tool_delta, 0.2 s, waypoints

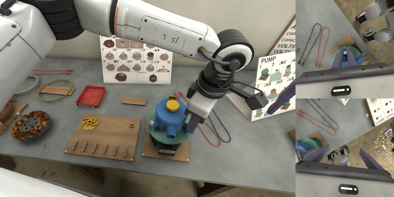R 351 253 147, 0 100 0, 70 0 -71, 128. L 145 379 221, 0 100 0, -63 0 -78, 18. Base. Head 15 48. Camera 560, 0 74 67, 100 0 0

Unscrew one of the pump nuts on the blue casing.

R500500500 L499504501500500554500 B500500500 E501500
